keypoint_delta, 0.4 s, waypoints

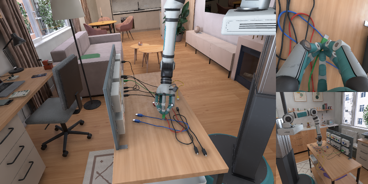R 91 540 735, -16 83 -54, -85 17 51, 8, tips 0 -12 146, 12 -4 145, 7 9 145, -6 11 146, -12 -5 146. Base. Camera 1410, -4 48 87, 100 9 0

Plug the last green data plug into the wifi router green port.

R578482566469497504486495501t500501499i499500499m499498499r501496498l503502498 B500500500
